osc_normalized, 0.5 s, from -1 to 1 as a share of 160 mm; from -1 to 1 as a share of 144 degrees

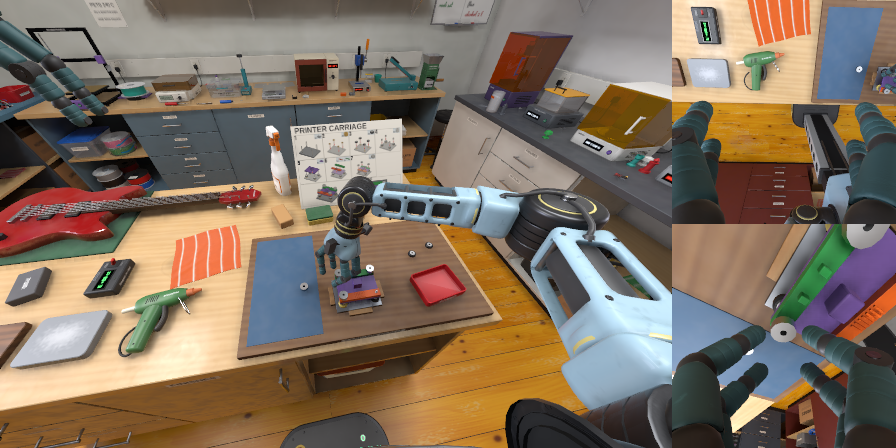R 440 -64 959, -14 24 -96, -85 -53 0, 29, tips 19 -22 131, 19 22 131, -19 23 131, -19 -22 131. L 476 304 1351, 0 0 -100, 0 -100 0, 112, tips 19 66 131, 19 -66 131, -19 -66 131, -19 66 131. Base. Head -10 45. Camera 134 -14 1447, 69 -12 -71, -17 -98 0

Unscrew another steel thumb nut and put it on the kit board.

[0.095, -0.016, -0.011, 0.001, 0.000, -0.419, 0.48, 0.000, 0.000, 0.000, 0.000, 0.000, 0.000, 0.000, 0.000, 0.000, 0.000, 0.000, 0.000, -0.001, -0.002, 0.001, 0.000, 0.000, 0.000, -1.00, 0.000, 0.000, 0.000, 0.000, 0.000, 0.000, 0.000, 0.000, 0.000, 0.000, 0.000, 0.000, 0.000, 0.000, 0.000, 0.000, 0.000]
